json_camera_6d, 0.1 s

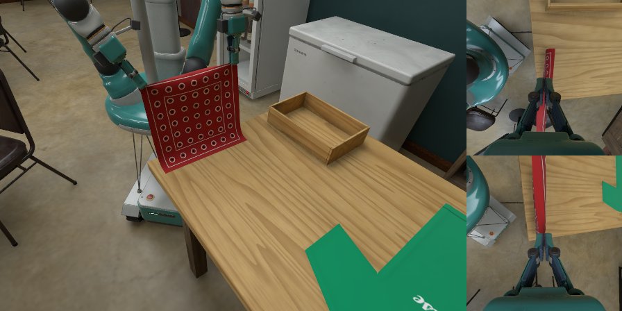R -266 -208 777, 50 65 57, 51 31 -80, 2. L 2 -320 901, 3 79 61, 53 50 -68, 2. Camera 1470, 3 -73 -68
{"right": {"position": [-0.266, -0.208, 0.777], "rotation": [0.695, -0.697, 0.176, 0.515, 0.311, -0.799], "gripper": 0.002}, "left": {"position": [0.002, -0.320, 0.901], "rotation": [0.847, -0.342, 0.407, 0.531, 0.501, -0.683], "gripper": 0.002}}

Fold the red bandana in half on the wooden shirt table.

{"right": {"position": [-0.268, -0.242, 0.754], "rotation": [0.675, -0.710, 0.200, 0.499, 0.240, -0.833], "gripper": 0.002}, "left": {"position": [0.001, -0.354, 0.877], "rotation": [0.847, -0.340, 0.409, 0.531, 0.486, -0.695], "gripper": 0.000}}
